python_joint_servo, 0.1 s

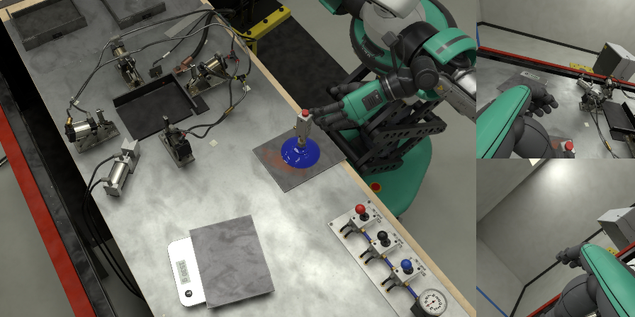R joints 96 37 -19 126 46 -85 112, 504 -107 439, 55 83 -12, 83 -52 20, 96, tips 15 -12 123, 21 106 124, 4 106 125, -13 107 122, -28 104 102. L joints 127 86 -66 129 96 -66 88, 481 197 265, 27 -72 -63, -94 -35 -1, 70, tips 15 -4 124, 21 -89 125, 3 -89 126, -13 -90 121, -28 -92 108. Torso joints 118. Camera 1019 755 1200, -26 -48 -84, -86 52 -3
right.servo_j([1.682, 0.652, -0.328, 2.192, 0.804, -1.492, 1.955])
right.gripper.move(0.096)
right.move_thumb(0.015, -0.012, 0.123)
right.move_index(0.021, 0.106, 0.124)
right.move_middle(0.004, 0.106, 0.125)
right.move_ring(-0.013, 0.107, 0.122)
right.move_little(-0.028, 0.104, 0.102)
left.servo_j([2.214, 1.493, -1.159, 2.243, 1.671, -1.157, 1.543])
left.gripper.move(0.070)
left.move_thumb(0.015, -0.004, 0.124)
left.move_index(0.021, -0.089, 0.125)
left.move_middle(0.003, -0.089, 0.126)
left.move_ring(-0.013, -0.090, 0.121)
left.move_little(-0.028, -0.092, 0.108)
torso.move(0.118)

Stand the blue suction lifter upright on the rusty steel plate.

finish()
